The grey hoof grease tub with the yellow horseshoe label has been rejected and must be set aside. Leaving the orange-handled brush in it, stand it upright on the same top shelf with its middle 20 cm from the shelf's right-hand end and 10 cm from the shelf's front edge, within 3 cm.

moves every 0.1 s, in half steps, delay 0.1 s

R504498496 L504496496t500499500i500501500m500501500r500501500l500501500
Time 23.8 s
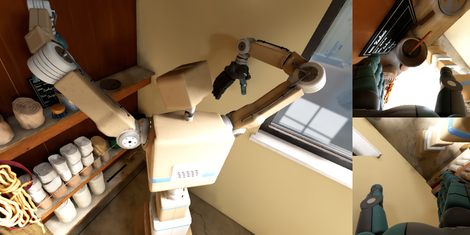C540 R596629476500600499402500479156t500404681i543593684m514593684r486593684l457593684e639566406 L370615451500600501598499521156t500597680i543407683m514407683r486407683l457407683e412569382

L506490497502498500500t500495500i500505500m500505500r500505500l500505500
L511482495504498500500t500495500i500505500m500505500r500505500l500505500
L517464492510496503500t500495500i500505500m500505500r500505500l500505500
L525444487514492505500t500496500i500504500m500504500r500504500l500504500
L528424485519490506500t500498501i500501500m500501500r500501500l500501500
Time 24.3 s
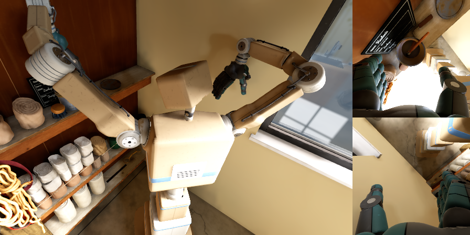C540 R595629476501600499402500479156t500404681i543593684m514593684r486593684l457593684e639566406 L372610450499600506597500524153t500591681i543413684m514413684r486413684l457413684e412568379

L523414488525490509500t500492503i500503501m500503501r500503501l500503501
L517412492529490511500t500499500i500501500m500501500r500501500l500501500
L508416497531490511500t500495502i500502501m500502501r500502501l500502501
L502420498531492511500t500492502i500504501m500504501r500504501l500504501
L498420500531492511500t500491502
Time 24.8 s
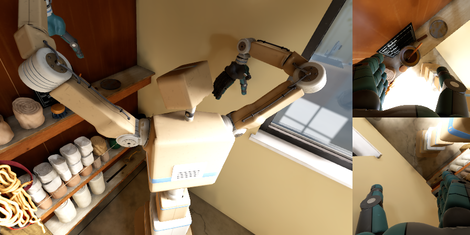C540 R596629476500600499402500479156t500404681i543593684m514593684r486593684l457593684e639565406 L376587449488594530594501533145t500586682i543415684m514415684r486415684l457415684e415567367

L498420500531492511500
L498422502531494513500t500506497i500497499m500497499r500497499l500497499
L496430502529494513500
L496440504525496511500
L494452503521498506500t500505498
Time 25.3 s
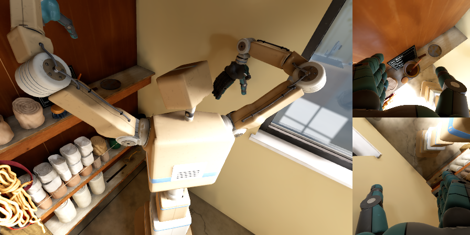C540 R596629476500600499402500479156t500404681i543593684m514593684r486593684l457593684e639565406 L374567450476581554592501540144t500585682i543416684m514416684r486416684l457416684e418567360

L494468503516498504500
L496482502508498503500
hold
hold
hold
hold
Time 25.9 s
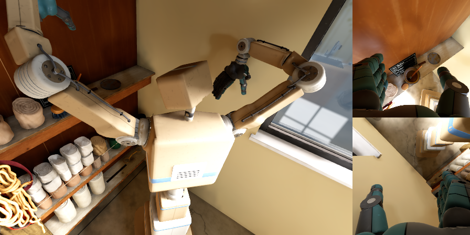C540 R596629476501600499402500479156t500404681i543593684m514593684r486593684l457593684e639565406 L372561452473575561591500541147t500588681i543415684m514415684r486415684l457415684e419567358

L504496496
R504500498
R504504498 L504502496
R504514498e498514502 L504512498e498516500
R502524498e494526499 L504522498e502528502
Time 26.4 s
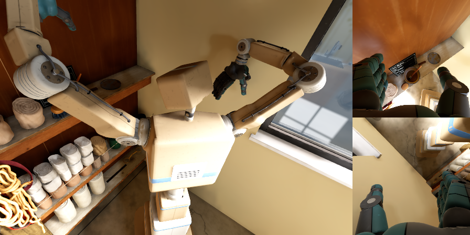C540 R596630476500600499402500479156t500404681i543593684m514593684r486593684l457593684e639566406 L372562452473575561591500541147t500588681i543415684m514415684r486415684l457415684e418568358

R502532496e494534499 L504532496e502536504
R504538496e498538502 L502538496e498542500
R504548496e503544506 L502546496e490548497
R504546498e503542506 L504544496e492548497
R502540498e500538504 L504538498e498542502
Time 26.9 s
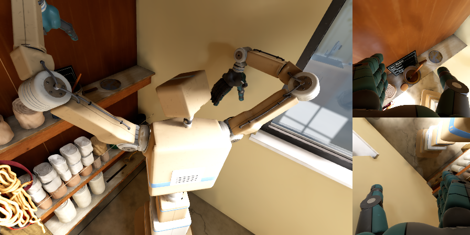C540 R596642476501600499402500479156t500404681i543593684m514593684r486593684l457593684e640576407 L372574452473575561591500541147t500588681i543415684m514415684r486415684l457415684e417578357

R502536498e498538502 L504536498e500538502
R502534496e496538502 L504534496e502536504
R504536496e498538502 L504534496e502538504
R504536498e498538502 L504534496e502538504
R504538498e500540504 L504536498e500540502
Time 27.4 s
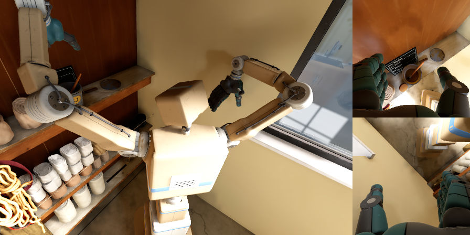C540 R596653476501600499402500479156t500404681i543593684m514593684r486593684l457593684e640587407 L372585452473575561591500541147t500588681i543415684m514415684r486415684l457415684e417590357

R502538498e498538504 L502536498e500540504
R502536496e498538502 L502534498e502538504
R502538496e500540504 L504536498e500540504
R504538496e500540504 L504536496e500540504
R504538498e500540504 L504536496e498542504
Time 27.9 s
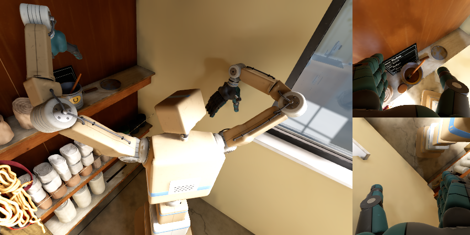C540 R596664476500600499402500479156t500404681i543593684m514593684r486593684l457593684e641598408 L372596452473575561591500541147t500588681i543415684m514415684r486415684l457415684e416601357

R504534498e500540504 L504534498e500538504
R504536498e500540504 L502534498e500538504
R504536498e500540504 L502534496e500540504
R502538498e501542506 L504538496e498542504
R502538496e501542506 L504538498e498542504
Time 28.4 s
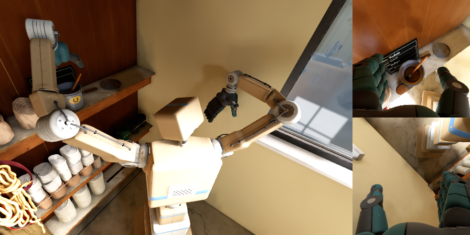C540 R596674476501600499402500479156t500404681i543593684m514593684r486593684l457593684e642610409 L372606452473574561591500541147t500588681i543415684m514415684r486415684l457415684e416612358

R502536496e501542506 L504534498e499538506
R504536498e501542506 L502534496e500540504
R504536498e501544506 L504534496e500540504
R502532496e500540504 L504530496e503536506
R502522496e494532499 L502520496e509526509
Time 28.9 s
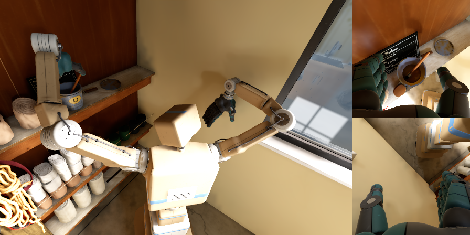C540 R596685476501600499402500479156t500404681i543593684m514593684r486593684l457593684e644623410 L372617452473575561591500541147t500588681i543415684m514415684r486415684l457415684e415624358

R502510496e496520500 L502508496e507514507
Le504504504
L504496496
hold
hold
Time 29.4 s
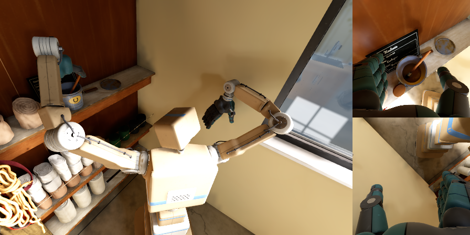C540 R596687476501600499402500479156t500404681i543593684m514593684r486593684l457593684e644628410 L372619452473575561591500541147t500588681i543415684m514415684r486415684l457415684e416627359

R504500498
L502502498t500501500
L500508498496504500500
L500520500492506497500
L498538504490506495500
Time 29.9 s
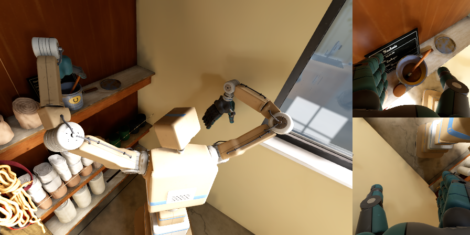C540 R596687476501600499402500479156t500404681i543593684m514593684r486593684l457593684e644628410 L372621452474576560592500539148t500589680i543415684m514415684r486415684l457415684e416628359

L497554506488506495500
L495566510488506495500
L493570511492504497500t500496500i500503500m500503500r500503500l500503500
L493564509496502498500t500495500i500504500m500504500r500504500l500504500
L497552508
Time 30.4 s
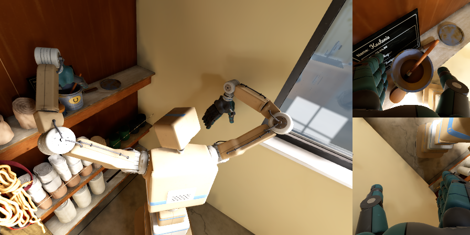C540 R596687476500600499402500479156t500404681i543593684m514593684r486593684l457593684e644628410 L370638455480582554594500535146t500588681i543416684m514416684r486416684l457416684e406636361

L499538506t500496499i500503499m500503499r500503499l500503499
L502526504t500497501i500501500m500501500r500501500l500501500
Lt500499500
Lt500497501i500501500m500501500r500501500l500501500
Lt500492502i500503501m500503501r500503501l500503501
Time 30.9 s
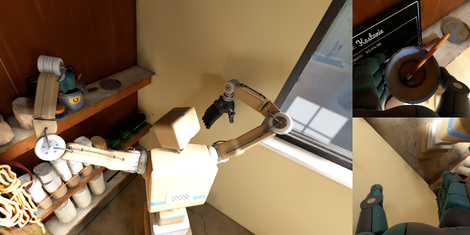C540 R596687476501600499402500479156t500404681i543593684m514593684r486593684l457593684e644628410 L370646457480582554594500535138t500583681i543419684m514419684r486419684l457419684e393650365

Lt500497500i500503500m500503500r500503500l500503500
Lt500497499i500504499m500504499r500504499l500504499
Li500503499m500503499r500503499l500503499
Lt500498499i500504499m500504499r500504499l500504499
Lt500496500i500505500m500505500r500505500l500505500
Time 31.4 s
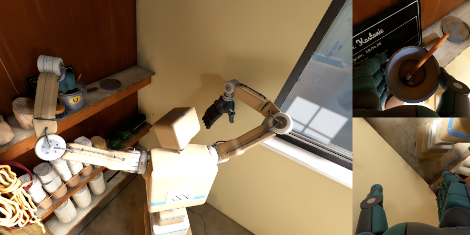C540 R596687476501600499402500479156t500404681i543593684m514593684r486593684l457593684e644628410 L370646457481582554594500535128t500578681i543424683m514424683r486424683l457424683e394650365

Lt500501500i500506500m500506500r500506500l500506500
Li500506500m500506500r500506500l500506500
L502498496t500502500i500506500m500506500r500506500l500506500
Li500506500m500506500r500506500l500506500
Li500506500m500506500r500506500l500506500
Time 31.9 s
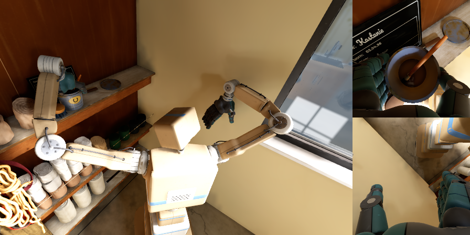C540 R596687476501600499402500479156t500404681i543593684m514593684r486593684l457593684e644628410 L370646457480582554594500535120t500579681i543432683m514432683r486432683l457432683e394650365

Li500506500m500506500r500506500l500506500
Li500506500m500501500r500506500l500506500
Li500506500r500501500l500506500
Li500506500l500506500
hold
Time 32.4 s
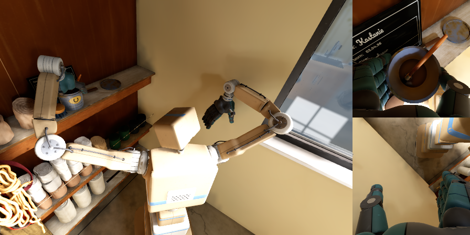C540 R596687476501600499402500479156t500404681i543593684m514593684r486593684l457593684e644628410 L370646457480582554594500535116t500580680i543438683m514438683r486438683l457438683e394650365

hold
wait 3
Lt500498500i500501500m500501500r500501500l500501500
Lt500490502i500504501m500504501r500504501l500504501
Lt500483503i500507501m500507501r500507501l500508501
Lt500479503i500509500m500509500r500509500l500509500
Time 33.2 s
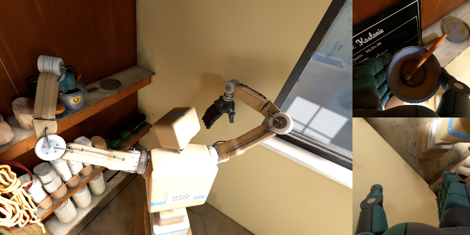C540 R596687476501600499402500479156t500404681i543593684m514593684r486593684l457593684e644628410 L370646457480582554594500535116t500580680i543438683m514438683r486438683l457438683e394650365

Lm500509500r500509500
Li500509500m500510500l500509500
Lr500509500
hold
hold
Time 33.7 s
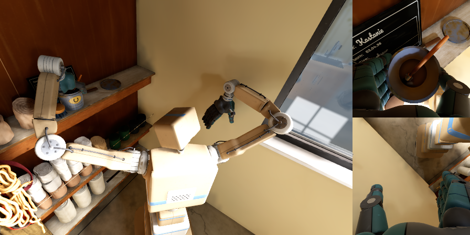C540 R596687476501600499402500479156t500404681i543593684m514593684r486593684l457593684e644628410 L370646457480582554594500535112t500577681i543439684m514439684r486439684l457439684e394650365

hold
L505496494
hold
L507496495
hold
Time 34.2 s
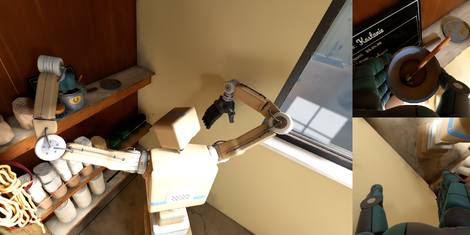C540 R596687476501600499402500479156t500404681i543593684m514593684r486593684l457593684e644628410 L370646457480582554594500535112t500577681i543439684m514439684r486439684l457439684e394650365

L504496496
hold
R504496498 L502494496
R504490496e494488499 L504488496e509484495
R504480496e494476497 L505478494e507474495
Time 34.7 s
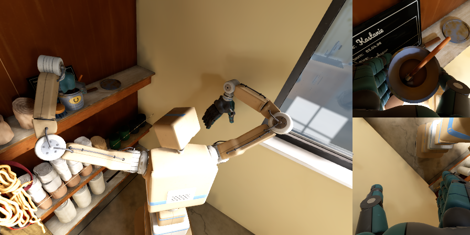C540 R596687476501600499402500479156t500404681i543593684m514593684r486593684l457593684e644628410 L370645457481582554594500534112t500577681i543439684m514439684r486439684l457439684e394650365

R504472496e490464497 L505468494e507466495
R504464496e488454495 L504460496e509454493
R502458496e486446495 L504454496e515442489
R502450498e483442492 L502446496e524430486
R504446498e481442492 L504442498e527426489
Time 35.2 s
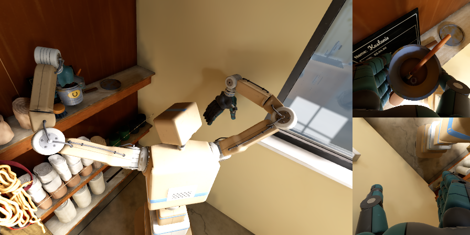C540 R596677476501600499402500479156t500404681i543593684m514593684r486593684l457593684e643619409 L370636456481582554594500535111t500577681i543439684m514439684r486439684l457439684e396639362

R504450498e484444494 L504446496e519434492
R504456498e488448497 L504452496e508450497
R502458498e490450497 L502456498e504454498
R502458498e490452497 L502456498e506452499
R504460498e492454497 L504456498e504456498
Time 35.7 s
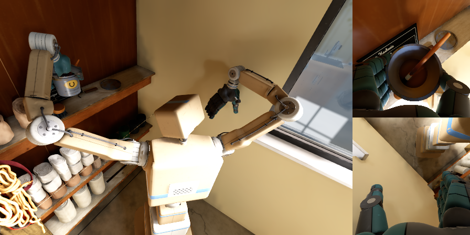C540 R596664476500600499402500479156t500404681i543593684m514593684r486593684l457593684e640605407 L370623456480582554594500535111t500576681i543439684m514439684r486440684l457440684e401622360

R504458496e492454497 L504454496e504454498
R504458496e492454497 L504456496e502456498
R504460496e492454499 L504458496e500458500
R504458498e490452499 L504456498e504454500
R502460498e492452499 L502456498e504454500
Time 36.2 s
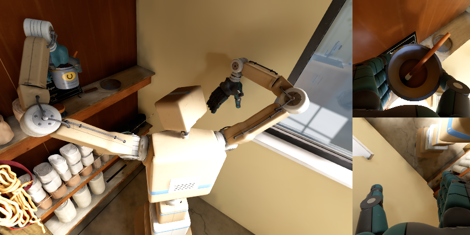C540 R596653476500600499402500479156t500404681i543593684m514593684r486593684l457593684e639593406 L370612456480582554594500535111t500576681i543439684m514439684r486440684l457440684e401610360

R502458498e492452499 L502454496e504454500
R504456498e492454499 L504454496e504454500
R504458498e494454499 L504456496e502456500
R504460496e494456499 L504458496e502458500
R504460496e492456499 L504456496e504456500
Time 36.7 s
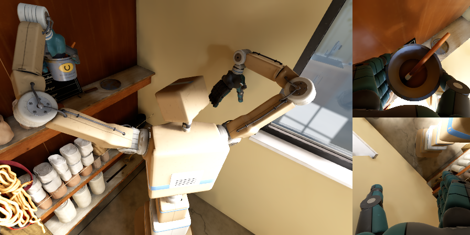C540 R596642476500600499402500479156t500404681i543593684m514593684r486593684l457593684e638581406 L370600456480582554594500535111t500576681i543439684m514439684r486440684l457440684e402598359

R504458498e492454499 L504456496e504454500
R504460498e494454501 L504458496e502458500
R502460496e494456501 L504458496e502458500
R502460496e494456501 L504458496e502458500
R504460496e494456501 L504456496e502458500
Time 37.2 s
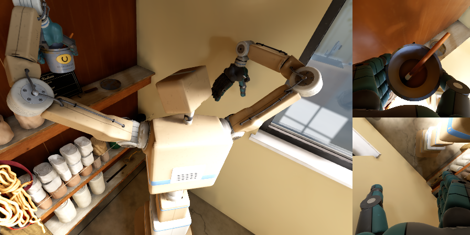C540 R596631476500600499402500479156t500404681i543593684m514593684r486593684l457593684e638570406 L370590457480582554594500535111t500576681i543439684m514439684r486440684l457440684e402587359

R504460498e494456501 L504456496e502456500
R504462498e496456502 L504458496e500460502
R504468496e500458504 L504466496e490472503
R504476496e502466504 L504476496e486484503
R504486496e498480504 L504484498e492490503
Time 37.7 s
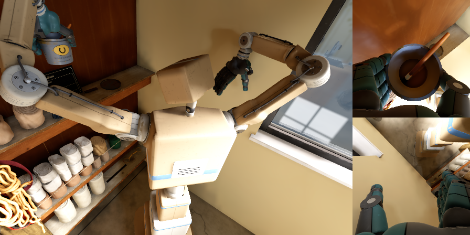C540 R596622476500600499402500479156t500404681i543593684m514593684r486593684l457593684e638559406 L370580457480582554594500535111t500576681i543439684m514439684r486440684l457440684e401577359

hold
hold
hold
L505494494
hold
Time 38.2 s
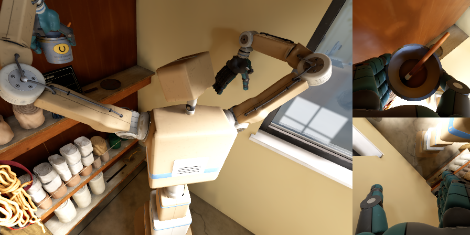C540 R596621476500600499402500479156t500404681i543593684m514593684r486593684l457593684e639557406 L370579457480582554594500535111t500576681i543439684m514439684r486440684l457440684e400577359

L504500498500502500500
L510510505500506500500
L515522514502512500500
L520534522502518500500
L527544533500524500500e440582554
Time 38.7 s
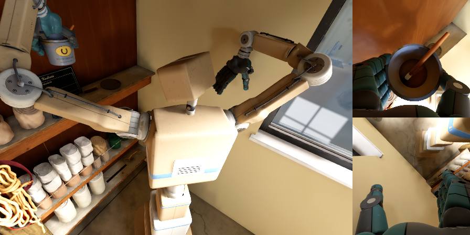C540 R596621476500600499402500479156t500404681i543593684m514593684r486593684l457593684e639557406 L372583460484581556596500528111t500576681i543439684m514439684r486440684l457440684e396581361

L534550546498528500500e456566554
L541554556498530500500e461566564
L544550563498528500500
R506498497 L545546569500528500500
L547542575500528500500
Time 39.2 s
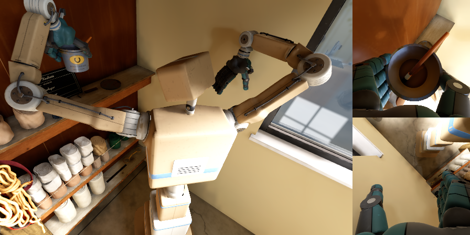C540 R596621476500600499402500479156t500404681i543593684m514593684r486593684l457593684e640558406 L382597476499582557600500502111t500576681i543439684m514439684r486440684l457440684e383602379

L545540575500526498500
L544536577502524498500
L546536577502520500500
L548534577502518500500
L548532577502516498500
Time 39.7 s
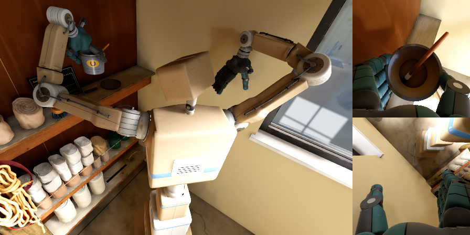C540 R595621476501600499402500479156t500404681i543593684m514593684r486593684l457593684e639557406 L394609498512582556598500479111t500576681i543439684m514439684r486440684l457440684e383619408

L548534577502512498500
L548534577504510498500
L551534576
L551534574
L553534574502498500500
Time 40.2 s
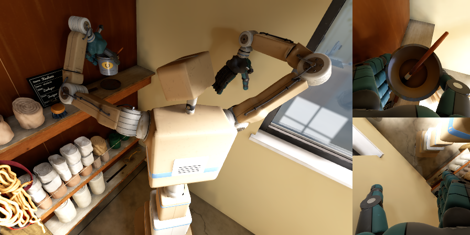C540 R595621476501600499402500479156t500404681i543593684m514593684r486593684l457593684e639557406 L408620521519581556595499470111t500576681i543439684m514439684r486440684l457440684e392631431

L553532576502494500500
L555530576502488500500
L553530574500482502500
L549528567500476502500
L544526561500472500500
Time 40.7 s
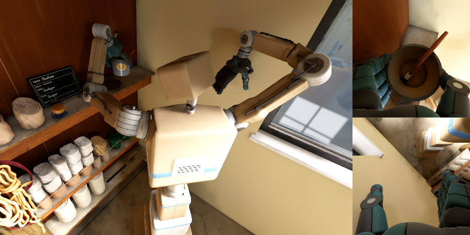C540 R596621477501600499402501479156t500404681i543593684m514593684r486593684l457593684e639557406 L422630542512582557598499479111t500576681i543439684m514439684r486440684l457440684e409640450

L537526552500468500500
L527528547500466502500
L518534542500466500500
L509538535502470500500
L500540516502482500500
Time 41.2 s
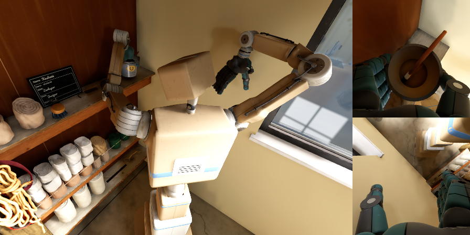C540 R596621477501600499402500479156t500404681i543593684m514593684r486593684l457593684e640558406 L431639557495582556600500509111t500576681i543439684m514439684r486440684l457440684e428645462

L496538500
L495528493
L495518493
L496516498
hold
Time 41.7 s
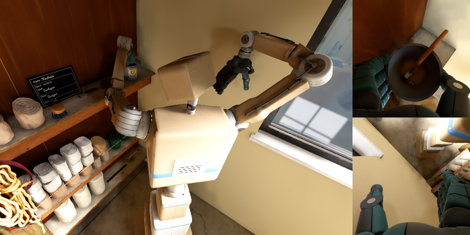C540 R596621476500600499402500479156t500404681i543593684m514593684r486593684l457593684e640558406 L431646558492581558599500514111t500576681i543440684m514440684r486440684l457440684e431652462

hold
hold
L494506499
L494500497t500487502i500506500m500506500r500506500l500506500
L494498497t500496501i500502500m500502500r500502500l500502500
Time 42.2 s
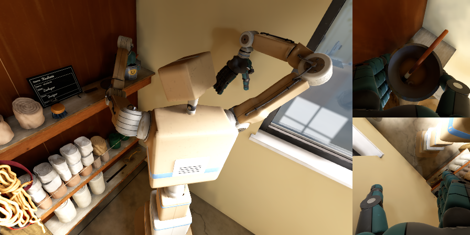C540 R596621476500600499402500479156t500404681i543593684m514593684r486593684l457593684e639557406 L431646558491581558599501514111t500576681i543440684m514440684r486440684l457440684e431652462

Lt500501500i500499500m500499500r500499500l500499500
Lt500501500i500499500m500499500r500499500l500499500
Lt500501500i500498500m500498500r500498500l500498500
Lt500502500i500498500m500497500r500498500l500498500
Lt500505500i500493500m500492500r500493500l500493500
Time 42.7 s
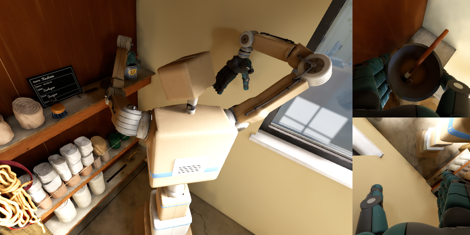C540 R596621477500600499402500479156t500404681i543593684m514593684r486593684l457593684e640558406 L431646558492582557599500514116t500579680i543438684m514438684r486438684l457438684e431651462

Lt500511500i500483500m500480499r500483500l500483500
Lt500512500i500483500m500481500r500483500l500483500
Lt500508500m500487500
Lt500502500m500495500
Lt500497500
